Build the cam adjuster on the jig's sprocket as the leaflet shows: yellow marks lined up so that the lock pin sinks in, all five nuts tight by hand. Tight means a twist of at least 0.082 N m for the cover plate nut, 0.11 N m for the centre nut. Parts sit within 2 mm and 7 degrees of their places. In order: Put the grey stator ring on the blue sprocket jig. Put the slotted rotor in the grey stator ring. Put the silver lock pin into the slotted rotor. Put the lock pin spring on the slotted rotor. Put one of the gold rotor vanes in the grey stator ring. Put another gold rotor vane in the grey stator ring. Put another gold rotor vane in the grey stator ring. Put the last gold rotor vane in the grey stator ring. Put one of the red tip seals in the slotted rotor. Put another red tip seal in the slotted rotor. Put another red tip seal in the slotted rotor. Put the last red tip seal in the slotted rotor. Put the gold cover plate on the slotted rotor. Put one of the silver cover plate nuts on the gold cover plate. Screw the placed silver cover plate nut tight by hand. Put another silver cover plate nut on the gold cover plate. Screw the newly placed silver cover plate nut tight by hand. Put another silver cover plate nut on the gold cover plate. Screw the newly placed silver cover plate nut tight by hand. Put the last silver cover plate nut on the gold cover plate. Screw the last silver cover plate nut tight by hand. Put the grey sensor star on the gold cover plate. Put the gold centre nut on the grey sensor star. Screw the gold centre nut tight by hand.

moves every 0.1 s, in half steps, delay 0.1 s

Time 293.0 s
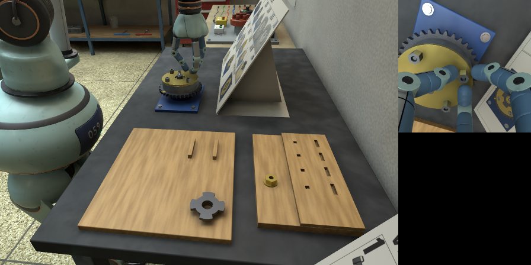C534 R495572447500600500600500490018t500483646i515509647m485509646e442444426

R500500500500380502500
R500500500502382501500
R500500500502382500500
R500500500502382500500
R500500500500384500500
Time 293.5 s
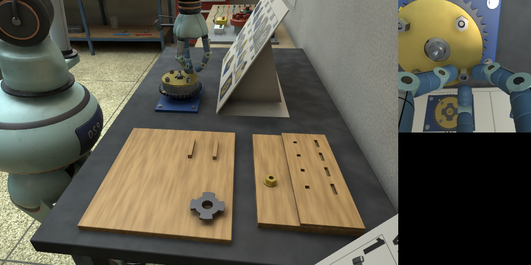C534 R495572447500600500553500585019t500482646i515509647m485509646e442444426

R500500500500382500500
R500500500500380500500
R500500500500384500500
R500502500502384501500
R498504500502380501500
